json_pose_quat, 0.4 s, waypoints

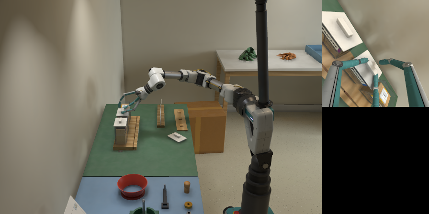R 762 -435 182, 78 -11 -61, 17 -91 39, 44, tips 0 -32 200, 16 9 197, -29 19 199. Base. Camera 808 1618 1156, -13 -89 -43, -99 14 0
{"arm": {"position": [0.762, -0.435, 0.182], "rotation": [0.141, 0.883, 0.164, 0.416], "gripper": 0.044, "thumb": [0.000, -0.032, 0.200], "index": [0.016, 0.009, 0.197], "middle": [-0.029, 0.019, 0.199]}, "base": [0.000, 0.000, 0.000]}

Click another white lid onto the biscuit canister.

{"arm": {"position": [0.763, -0.435, 0.188], "rotation": [0.145, 0.881, 0.165, 0.419], "gripper": 0.030, "thumb": [0.000, -0.033, 0.200], "index": [0.017, 0.010, 0.196], "middle": [-0.028, 0.019, 0.199]}}
